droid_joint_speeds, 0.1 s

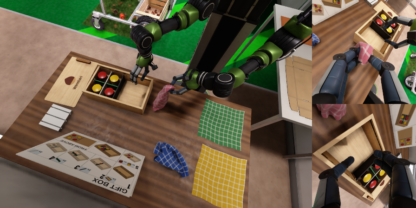R joints 33 -15 107 4 -102 -13, 380 -375 162, 52 -10 -85, 78 -34 52, 46, tips 0 -32 145, 12 31 147, -12 31 147. L joints -35 1 87 67 -75 47, 404 -191 223, 27 -66 -70, -79 -57 24, 0, tips 0 5 146, 12 -6 148, -12 -4 147. Torso joints 843. Base. Camera 777 -179 813, -41 -8 -91, -34 94 7

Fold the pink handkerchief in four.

[0.00, 0.00, 0.00, 0.00, 0.00, 0.00, 0.63, 0.000, 0.000, 0.000, 0.000, 0.000, 0.000, 0.000, 0.000, 0.000, -0.02, 0.01, -0.16, -0.04, 0.04, -0.17, 1.00, 0.000, 0.000, 0.000, 0.000, 0.000, 0.000, 0.000, 0.000, 0.000, 0.000, 0.000, 0.000, 0.00]
